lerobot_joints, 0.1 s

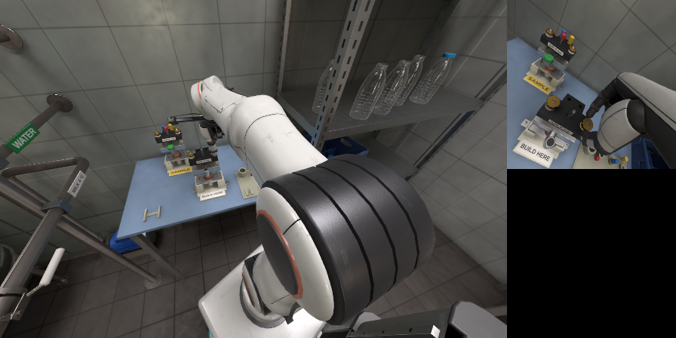R joints 16 -14 116 -19 49 -2, 541 -131 1030, 0 0 -100, 92 -39 0, 16, tips 18 39 177, 25 91 178, 9 63 99, -14 58 88, -31 58 79. Torso joints 391. Base. Camera 3 103 1461, 54 -46 -70, -65 -76 0
{"j1.pos": 15.9, "j2.pos": -14.0, "j3.pos": 115.5, "j4.pos": -18.9, "j5.pos": 48.5, "j6.pos": -2.3, "grip.pos": 12, "thumb_x.pos": 18.3, "thumb_y.pos": 39.3, "thumb_z.pos": 176.9, "index_x.pos": 24.9, "index_y.pos": 90.7, "index_z.pos": 178.3, "middle_x.pos": 9.5, "middle_y.pos": 63.3, "middle_z.pos": 99.2, "ring_x.pos": -14.2, "ring_y.pos": 58.5, "ring_z.pos": 88.2, "little_x.pos": -30.7, "little_y.pos": 58.3, "little_z.pos": 79.0, "t1.pos": 391.4, "forward.pos": 0.0, "left.pos": 0.0, "turn_left.pos": 0.0}

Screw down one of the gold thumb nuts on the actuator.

{"j1.pos": 15.9, "j2.pos": -13.9, "j3.pos": 115.5, "j4.pos": -18.9, "j5.pos": 48.5, "j6.pos": -2.3, "grip.pos": 5, "thumb_x.pos": 2.4, "thumb_y.pos": 47.0, "thumb_z.pos": 176.9, "index_x.pos": 39.9, "index_y.pos": 83.9, "index_z.pos": 178.3, "middle_x.pos": 9.5, "middle_y.pos": 63.2, "middle_z.pos": 98.8, "ring_x.pos": -14.3, "ring_y.pos": 58.3, "ring_z.pos": 87.9, "little_x.pos": -30.2, "little_y.pos": 58.4, "little_z.pos": 79.0, "t1.pos": 391.4, "forward.pos": 0.0, "left.pos": 0.1, "turn_left.pos": 0.0}
